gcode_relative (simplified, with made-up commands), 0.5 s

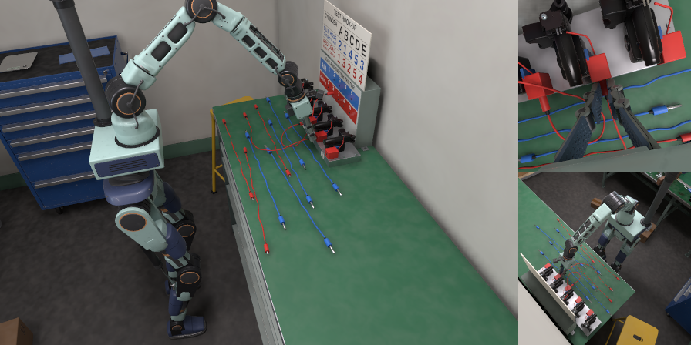R 651 7 922, 32 0 -95, 0 -100 0, 12. Base. Camera 218 -1159 1772, 14 76 -64, 97 -23 -6

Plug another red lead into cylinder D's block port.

G91 G1 X-11.7 Y0.6 Z-1.3 A0.0 B0.0 C0.0 S0.0
M100 (base) 0.4 0.0 0.0
